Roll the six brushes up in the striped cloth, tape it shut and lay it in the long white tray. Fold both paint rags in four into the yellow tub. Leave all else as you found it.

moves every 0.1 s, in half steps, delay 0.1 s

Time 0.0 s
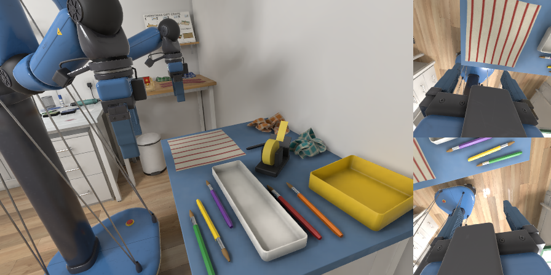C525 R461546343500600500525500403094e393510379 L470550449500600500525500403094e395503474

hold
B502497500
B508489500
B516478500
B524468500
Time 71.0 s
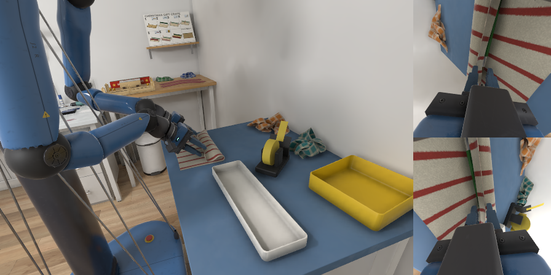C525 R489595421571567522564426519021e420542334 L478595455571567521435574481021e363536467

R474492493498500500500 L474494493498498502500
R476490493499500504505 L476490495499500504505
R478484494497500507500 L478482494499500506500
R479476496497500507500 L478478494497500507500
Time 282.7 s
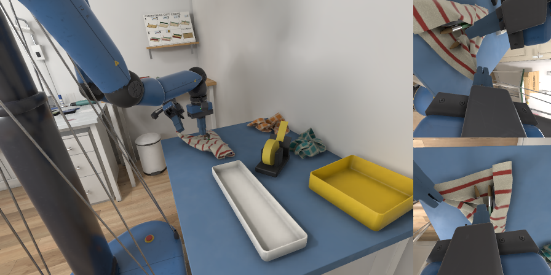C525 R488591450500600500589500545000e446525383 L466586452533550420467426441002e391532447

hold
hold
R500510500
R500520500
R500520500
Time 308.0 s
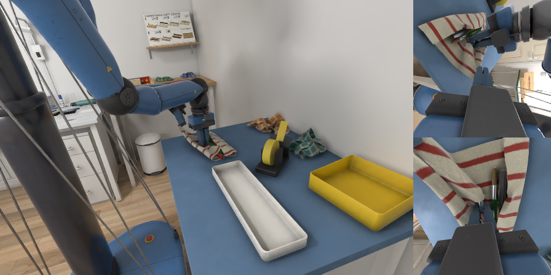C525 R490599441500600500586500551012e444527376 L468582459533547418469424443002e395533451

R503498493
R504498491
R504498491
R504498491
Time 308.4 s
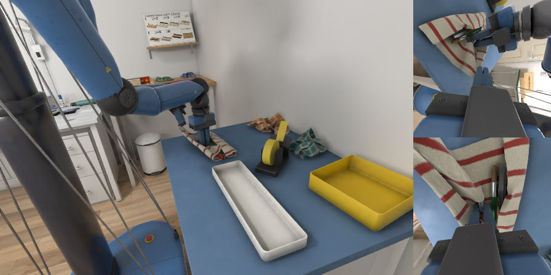C525 R490599439500600500586500550012e444528376 L468582459533547418469424443002e395533451

R506498491
R508498488
R508500488
R507500486
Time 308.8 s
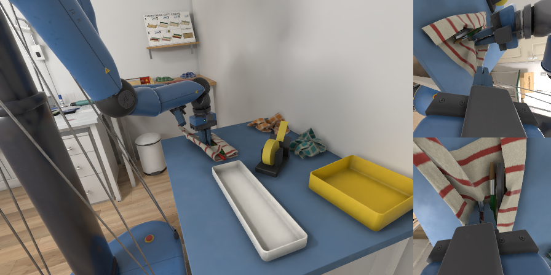C525 R492599437500600500586500551012e444528374 L468582459533547418469424443002e395533451

R507500486
R507500486
R509500484
R511500482
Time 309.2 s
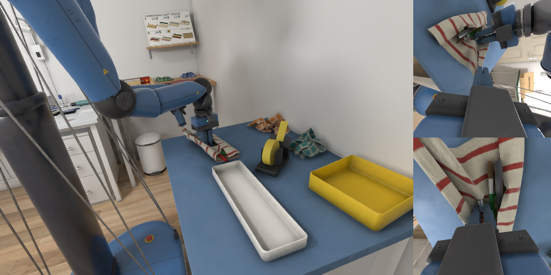C525 R493599434500600500586500551012e444529373 L468582459533547418468424444002e395533451

R511500483
R506500491
R503500495
hold
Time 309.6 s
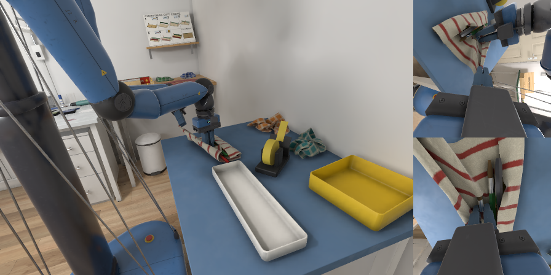C525 R495599432500600500586500551012e443529371 L468582459533547418468424444002e395533451

hold
hold
hold
hold
hold
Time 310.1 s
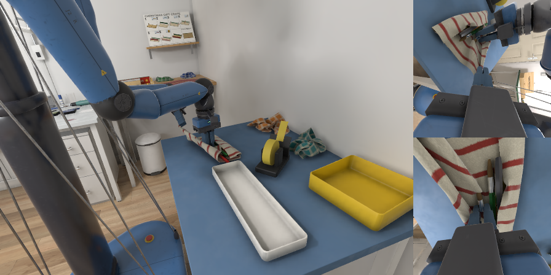C525 R495599432500600500586500551012e443529371 L468582459533547418469424444002e395533451

R503500495
R505500493
R506498491
R506498491
R506500491
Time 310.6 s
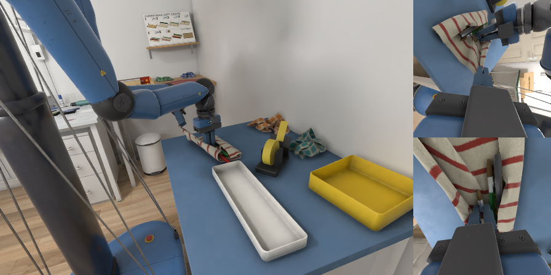C525 R495599430500600500586500550012e443529371 L468582459533547418468424443002e395533451

R506500489
R506500489
R504500489
hold
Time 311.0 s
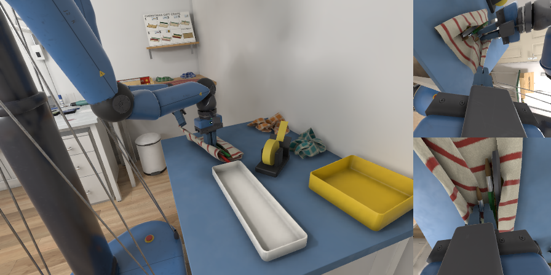C525 R497598429500600500586500551012e443529370 L468582459533547418468424443002e395533451

R503502495
hold
hold
hold
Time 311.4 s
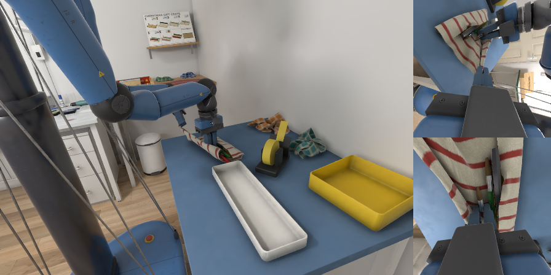C525 R497599428500600500586500550012e443529369 L468582459533547418469424444002e395533451

hold
hold
hold
hold
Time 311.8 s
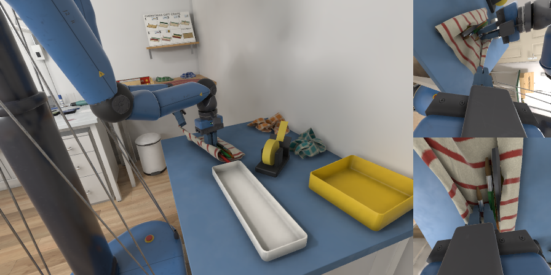C525 R497599428500600500586500550012e443529369 L468582459533547418469424444002e395533451

hold
hold
hold
hold
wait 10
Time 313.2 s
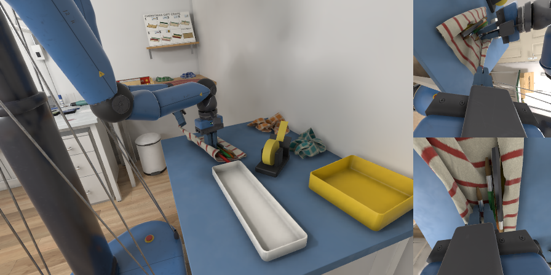C525 R497599428500600500586500550012e443529370 L468582459533547418469424443002e395533451

hold
hold
hold
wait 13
R498498500
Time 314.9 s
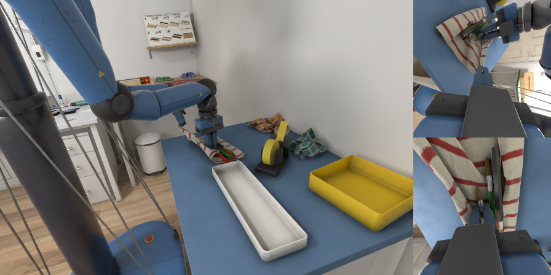C525 R497599428500600500586500550012e443529370 L468582459533547418469424443002e395533451

R497498505
R496498509502500502500
R494496511
R494496509502500502500
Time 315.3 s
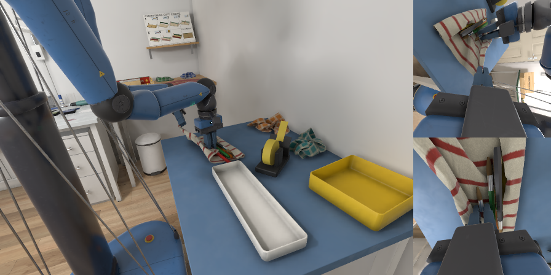C525 R497598429500600500586500550012e443529370 L468582459533547418469424443002e395533451

R494496511
R492496512502500502500
R492496512
R492496512502498502500
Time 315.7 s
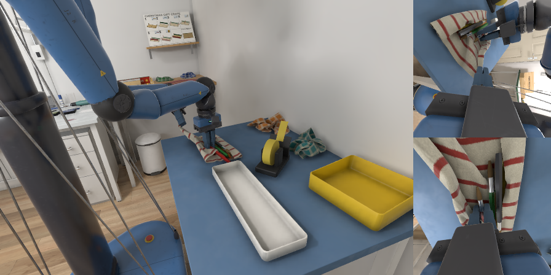C525 R495598431499600502586500550012e443529371 L468582459533547418469424443002e395533451

R492496512504498501500
R492494512
R495496507
hold
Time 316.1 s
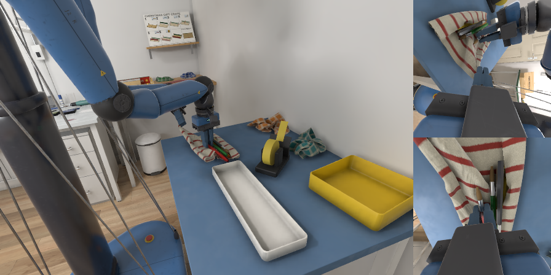C525 R493597434498600504586500551012e443529371 L468582459533547418469424443002e395533451

hold
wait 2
R497498507500504500500
R497496513498506498500
R497494517498504498500
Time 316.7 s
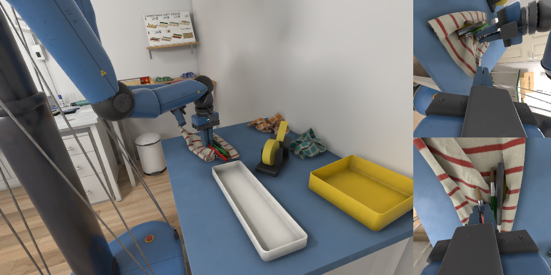C525 R493597435498600504587500550012e443529371 L468582459533547418469424443002e395533451

R497494517498504498500
R497498515498504498500
R497500515498504498500
R497498517498506498500
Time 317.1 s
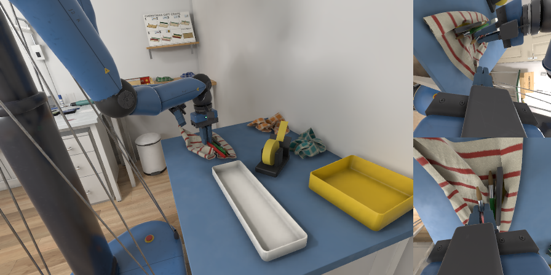C525 R492596438500600502588499547012e444528374 L468582459533547418469424443002e395533451

R497498517
R497500517498504500500
R497502515498504500500
R498502513500504500500
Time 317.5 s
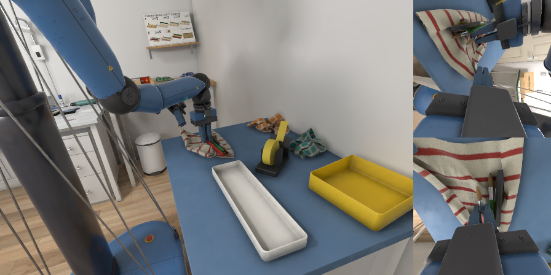C525 R492596442500600500590500544012e445527377 L468582459533547418469424443002e395533451

R500502508500504500500
R499504504
R500506500
hold
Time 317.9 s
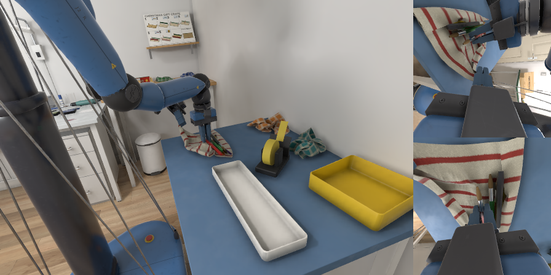C525 R492597444500600500591500541012e446526379 L468582459533547418469424443002e395533451

hold
hold
R500500500500502500510
R500500500500502500508
hold
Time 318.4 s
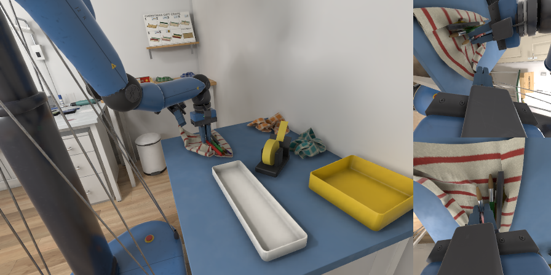C525 R492597444500600500591500541012e446526379 L468582459533547418469424443002e395533451

hold
hold
hold
hold
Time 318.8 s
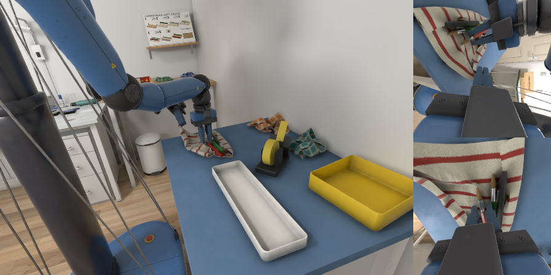C525 R492597444500600500591500541020e446526379 L468582459533547418469424443002e395533451

hold
R498490500
R498482498502500500500
R500478498504500501500
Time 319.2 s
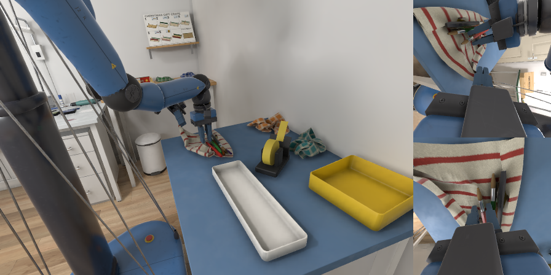C525 R492596444500600500591500541020e446526379 L468582459533547418469424443002e395533451

R499478496505500503500
R499478496505498503500
R499478494507498503500
R497478486509500504500
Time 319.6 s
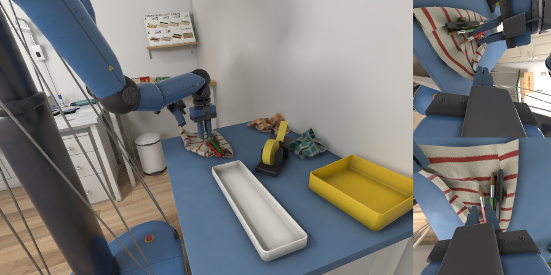C525 R491592443499600503591500541020e445527377 L468582459533547418469424443002e395533451

R500478478511500504503
R500476471513500505500
R501478463511500506500
R503478456511500506500
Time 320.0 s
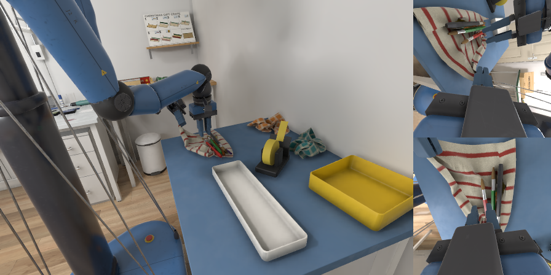C525 R491586439495599512591499541021e443529371 L468582459533547418469424444002e395533451

R504478450511500506500
R503476444511500504500
R501478447509500504500
R501488467505500503500
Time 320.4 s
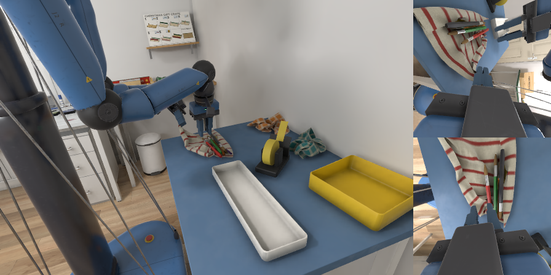C525 R492581428491597521591499541023e438531362 L468582459533547418469424444002e395533451

R500496490502500502500
hold
hold
R500500500
